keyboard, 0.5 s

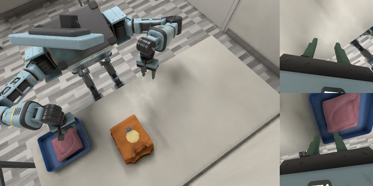R -435 841 202, -9 100 -4, -84 -10 -53, 40. L -5 811 496, 3 98 -18, -91 11 41, 50. Base. Camera 999, -6 90 43, 100 7 0

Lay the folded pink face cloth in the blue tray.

R> a14 f8 s7 i1 q11 l1 z4
